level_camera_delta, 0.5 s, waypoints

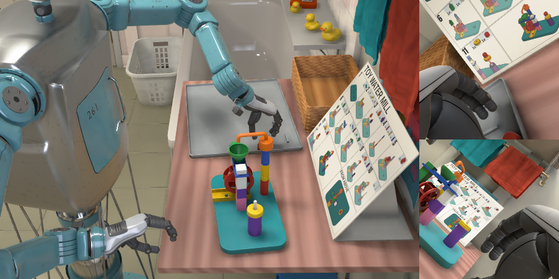R -138 831 756, 64 74 19, 71 -67 21, 36, tips 15 21 125, 21 72 125, 5 73 126. L 131 861 1202, 0 100 0, -96 0 -27, 43, tips 15 -18 124, 21 -75 126, 4 -75 125. Base. Camera 930, -2 59 81, 100 4 0

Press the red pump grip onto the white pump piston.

R500500500500500500499t500500500i500501500m500500500 L496509508500497500499t500500500i500500500m500500500 B500500500
